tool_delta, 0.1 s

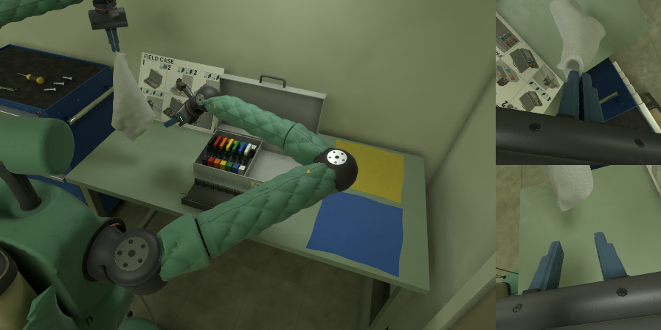R -267 757 1051, -73 63 25, 33 0 94, 39. L -437 511 1126, 0 100 0, -94 0 -35, 2. Base. Camera 1835, 2 68 73, 100 -3 0

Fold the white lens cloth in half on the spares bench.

R503499501500501499500 L500500499500500480502 B500500500
